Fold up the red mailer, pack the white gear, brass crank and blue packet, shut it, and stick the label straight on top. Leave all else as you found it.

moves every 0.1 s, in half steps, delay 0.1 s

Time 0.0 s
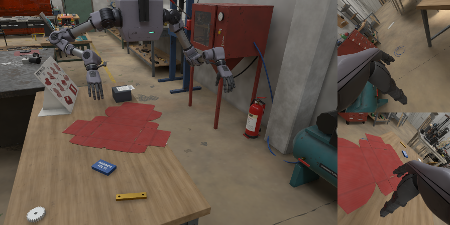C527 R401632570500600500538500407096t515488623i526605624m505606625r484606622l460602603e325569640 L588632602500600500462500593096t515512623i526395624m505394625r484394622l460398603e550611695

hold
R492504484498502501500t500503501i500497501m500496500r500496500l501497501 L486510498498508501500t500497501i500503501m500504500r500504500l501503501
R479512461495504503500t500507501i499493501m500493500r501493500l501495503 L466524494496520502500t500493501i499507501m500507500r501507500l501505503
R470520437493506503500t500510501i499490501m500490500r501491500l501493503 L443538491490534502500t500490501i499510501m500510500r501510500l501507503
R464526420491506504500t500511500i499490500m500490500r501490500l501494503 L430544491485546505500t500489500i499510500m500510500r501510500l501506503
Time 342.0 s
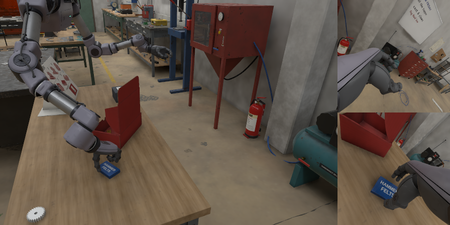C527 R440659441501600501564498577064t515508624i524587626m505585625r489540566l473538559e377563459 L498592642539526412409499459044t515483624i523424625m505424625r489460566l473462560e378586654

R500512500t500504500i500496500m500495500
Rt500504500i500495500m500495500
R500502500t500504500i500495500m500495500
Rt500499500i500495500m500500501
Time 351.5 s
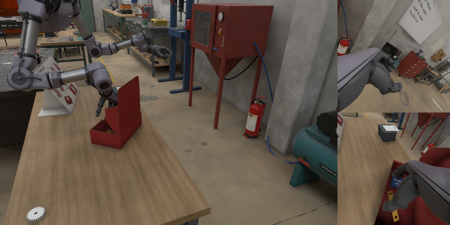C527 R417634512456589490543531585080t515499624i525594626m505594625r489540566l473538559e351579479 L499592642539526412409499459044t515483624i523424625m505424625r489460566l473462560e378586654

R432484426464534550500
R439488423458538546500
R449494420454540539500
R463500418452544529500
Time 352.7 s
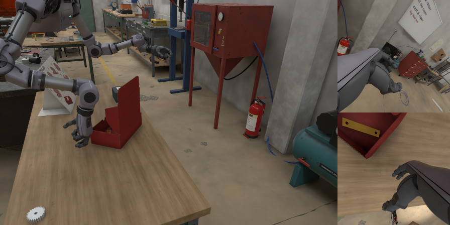C527 R399641462420559512552577465080t515499624i525594626m505594625r489540566l473538559e349559457 L499592642539526412409499459044t515483624i523424625m505424625r489460566l473462560e378586654

R505536403460556477500
R503532399461554474500
R502530395460554472500
R499524390462554471500
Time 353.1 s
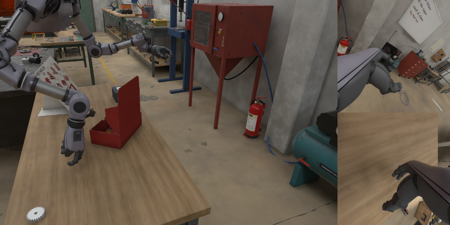C527 R400649441439576522541553426080t515499624i525594626m505594625r489540566l473538559e349554453 L499592642539526412409499459044t515483624i523424625m505424625r489460566l473462560e378586654

R498516393464548471500
R496510389465546468500
R493506391467542467500
R488500391469542466500
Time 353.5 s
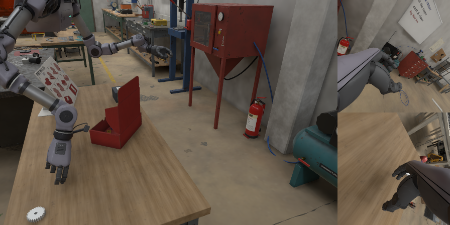C527 R400651418464592517520526406080t515499624i525594626m505594625r489540566l473538559e348550451 L499592642539526412409499459044t515483624i523424625m505424625r489460566l473462560e378586654

R485494392471540467500
R481488394473538466500
R478486402476536467500
R479486417480530472500
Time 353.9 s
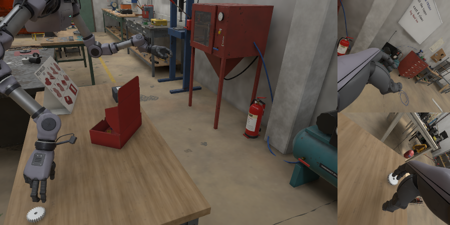C527 R397650396489599506497505400080t515499624i525594626m505594625r489540566l473538559e348546449 L499592642539526412409499459044t515483624i523424625m505424625r489460566l473462560e378586654

R483486431485522478500
R489490459491512486500
hold
hold
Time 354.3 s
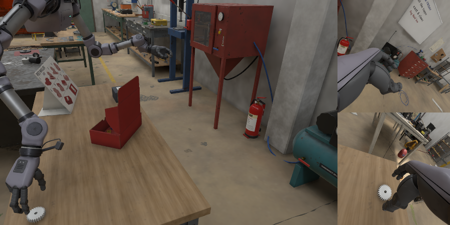C527 R395648386501600499486499401080t515499624i525594626m505594625r489540566l473538559e347545448 L499592642539526412409499459044t515483624i523424625m505424625r489460566l473462560e378586654

R501502502
hold
R500502500t500502500i500499500m500498500
R499518498t500506500i500496500m500495500
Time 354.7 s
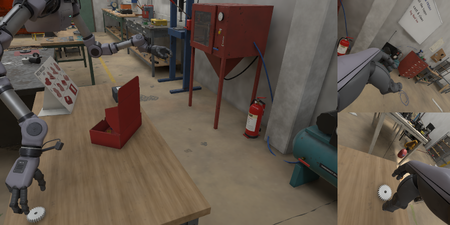C527 R395648386500600499486499401079t515499624i525594626m505593625r489540566l473538559e347546449 L499592642539526412409499459044t515483624i523424625m505424625r489460566l473462560e378586654

R498534496i500495500m500495500
R496546497t500505500i500495500m500495500
R496546497t500505500i500495500m500495500
R497544495t500505500i500495500m500495500
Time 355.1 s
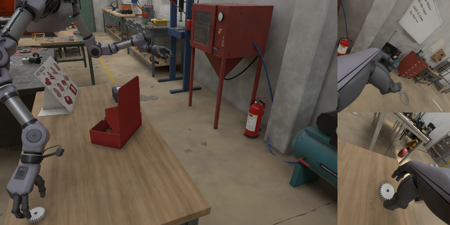C527 R394656386500600499486500401066t515506624i524587625m505587625r489540566l473538559e350557455 L499592642539526412409499459044t515483624i523424625m505424625r489460566l473462560e378586654

R498542496t500505500i500495500m500495500
R497528499t500505500i500495500m500495500
Rt500505500i500495500m500495500
R499502498498500501500t500504500i500495500m500495500
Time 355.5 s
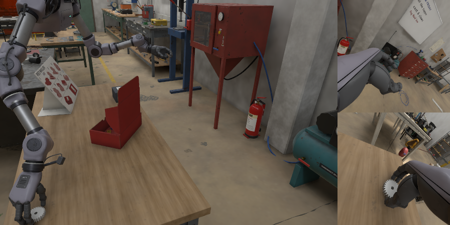C527 R394662385500600499486499401053t515512624i524581625m505580625r489540566l473538559e354564460 L499592642539526412409499459044t515483624i523424625m505424625r489460566l473462560e378586654

Rt500504500i500495500m500495500
Rt500504500i500495500m500495500
R500502500t500504500i500495500m500495500
Rt500499500i499495500m500501500
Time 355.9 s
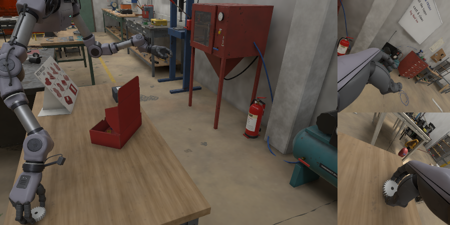C527 R394662385500600499486499401046t515515624i523575626m505576625r489540566l473538559e355564460 L499592642539526412409499459044t515483624i523424625m505424625r489460566l473462560e378586654

Rt501507499i500497499m500498499
Rt502520497i499493499m500492498r500500498l500500498
Rt503531493i499488497m500486496r500500497
Rt503532492i499485497m500485496r500500497l500500497
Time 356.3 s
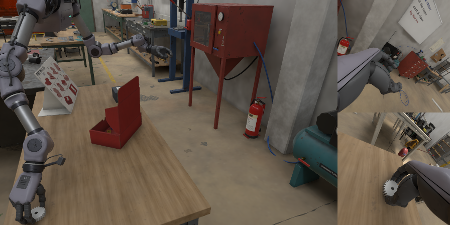C527 R394662385500600499486499401043t515517624i523575625m505576625r489540564l473538558e355565460 L499592642539526412409499459044t515483624i523424625m505424625r489460566l473462560e378586654

R500496500t502532491i499483496m500483495r500500497
R500480500r500500497l500500498
R499460498r500500497l500500498
R499448498r500501497l500500498
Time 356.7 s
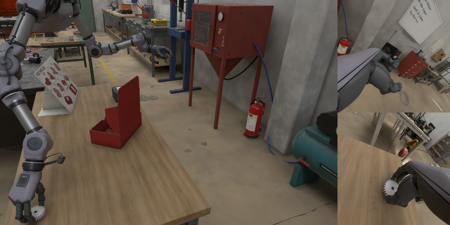C527 R394658385500600499486499401042t514517624i523574625m505575625r489540560l473538555e351560457 L499592642539526412409499459044t515483624i523424625m505424625r489460566l473462560e378586654

R500452500
R501472502t504531491r500501498l500501498
hold
R500500500r500501498l500501498
